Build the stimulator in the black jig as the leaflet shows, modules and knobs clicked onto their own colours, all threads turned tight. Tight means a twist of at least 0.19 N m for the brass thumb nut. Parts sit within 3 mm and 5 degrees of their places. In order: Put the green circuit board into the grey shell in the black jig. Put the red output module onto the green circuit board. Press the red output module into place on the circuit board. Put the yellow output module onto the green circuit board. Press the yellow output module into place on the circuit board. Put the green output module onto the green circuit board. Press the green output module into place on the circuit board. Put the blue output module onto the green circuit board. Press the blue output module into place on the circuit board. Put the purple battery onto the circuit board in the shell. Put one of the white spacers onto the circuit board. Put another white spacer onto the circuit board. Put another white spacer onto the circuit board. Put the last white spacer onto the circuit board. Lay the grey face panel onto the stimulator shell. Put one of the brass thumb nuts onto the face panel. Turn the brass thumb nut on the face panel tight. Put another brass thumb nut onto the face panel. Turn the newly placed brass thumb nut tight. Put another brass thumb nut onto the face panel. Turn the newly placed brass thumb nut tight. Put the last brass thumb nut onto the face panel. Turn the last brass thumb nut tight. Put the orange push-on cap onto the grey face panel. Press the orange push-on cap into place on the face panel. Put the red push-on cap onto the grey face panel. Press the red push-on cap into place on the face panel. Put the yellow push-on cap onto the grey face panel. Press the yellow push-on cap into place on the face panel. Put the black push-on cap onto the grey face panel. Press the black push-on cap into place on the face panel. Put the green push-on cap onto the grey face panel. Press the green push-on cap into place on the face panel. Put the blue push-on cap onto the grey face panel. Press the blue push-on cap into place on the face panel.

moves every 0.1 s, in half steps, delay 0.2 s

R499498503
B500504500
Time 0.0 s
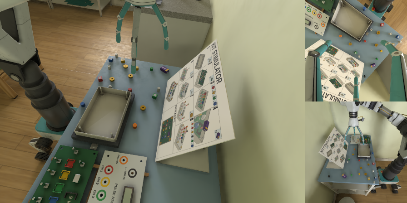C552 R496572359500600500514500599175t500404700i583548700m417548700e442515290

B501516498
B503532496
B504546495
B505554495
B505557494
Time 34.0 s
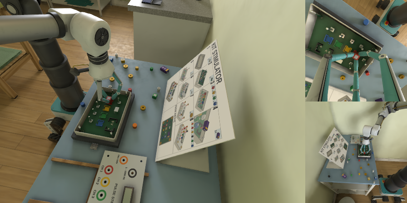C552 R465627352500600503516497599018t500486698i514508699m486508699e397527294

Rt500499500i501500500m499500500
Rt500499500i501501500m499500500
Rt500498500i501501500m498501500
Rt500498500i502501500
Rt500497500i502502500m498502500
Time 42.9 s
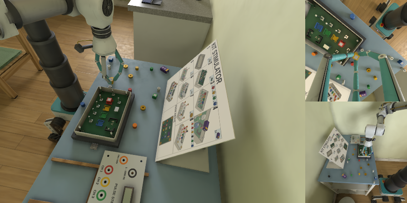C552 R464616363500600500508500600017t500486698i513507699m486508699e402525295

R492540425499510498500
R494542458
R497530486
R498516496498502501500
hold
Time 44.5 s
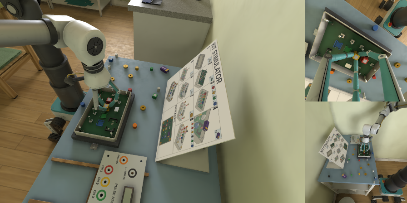C552 R463628343501600503516497599018t500486698i513508699m485508699e392524292

Rt500498500i501501500m499501500
Rt500497500i502501500m498501500
Rt500496500i503502500m497502500
hold
Rt500497500i502502500m499501500
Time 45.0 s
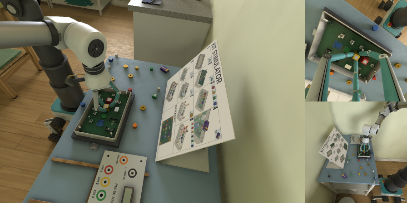C552 R463629343500600503516497599024t500483698i516509699m483509699e392524292

Rt500498501m500501500
Rt500498501i501501500
hold
Rt500499500
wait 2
R499486503497500499500
R500476504493500499500t500502500i498499500m502499500
R500470504t500504500i496498500m504498500
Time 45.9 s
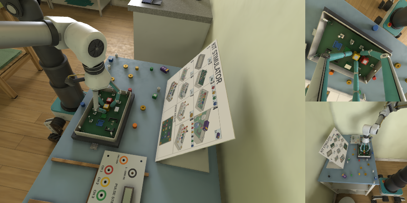C552 R463628343500600503516497599031t500478699i519511699m481511699e392524292

R498472505t500504500
Rt500504500i496498500m504498500
R498490501t500504500i496498500m503498500
R498500501t500504500i496498500m503498500e501492497
R499508503t500504500i496497500m503498500
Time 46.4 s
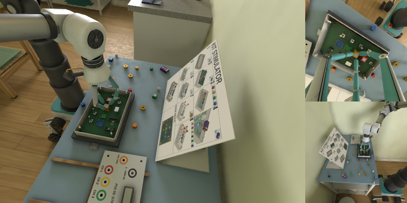C552 R463624343501600500516500599019t500484699i514508699m486508699e393523292

R497516504t500504500i496497500m503498500
R497518504t500504500i496497500m503498500
R496522502t500504500i501500500m499500500
R495526503t500504500
R495526503t500504500
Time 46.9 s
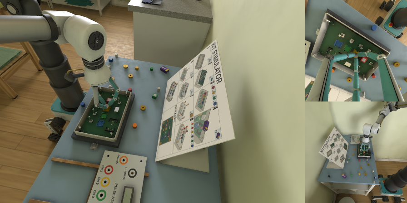C552 R463626343501600500516500599011t500489699i510506699m489506699e393523292

R495526503i502501501m499501500
Ri502501501
hold
Ri501500500m499500500
hold
